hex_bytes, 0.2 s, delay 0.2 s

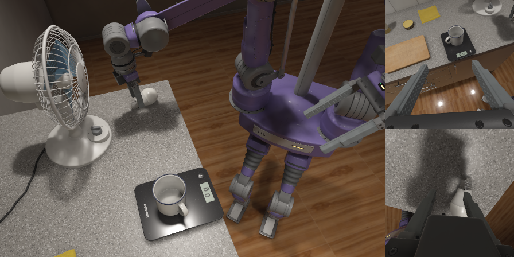R -190 721 713, 9 100 4, -53 1 85, 50. L 243 459 370, -73 68 -9, -9 5 100, 80. Camera 797, 0 78 63, 100 1 0

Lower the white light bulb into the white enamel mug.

8118658008027E38285FB800800800800800800000
